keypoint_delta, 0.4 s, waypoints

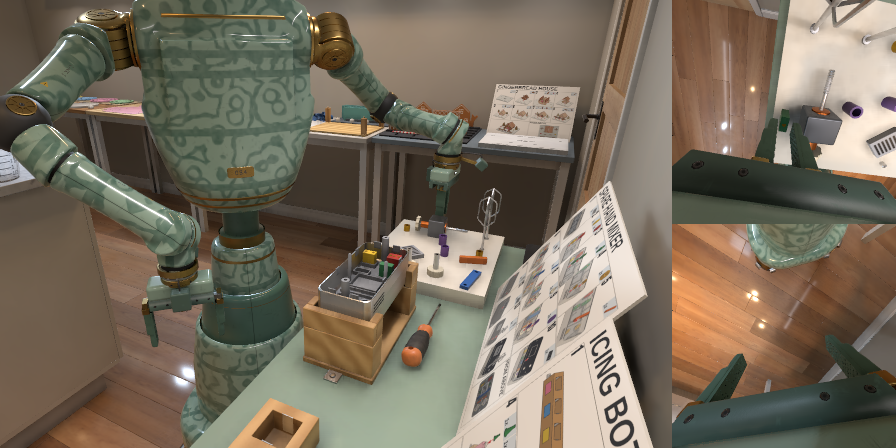R -281 509 680, 0 100 0, 96 0 29, 110. L 281 403 1066, -1 100 0, -50 -1 -87, 19. Base. Camera 1283, 0 38 92, 100 0 0

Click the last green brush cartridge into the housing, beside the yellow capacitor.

R500500500 L500520500500500500500500500 B500500500
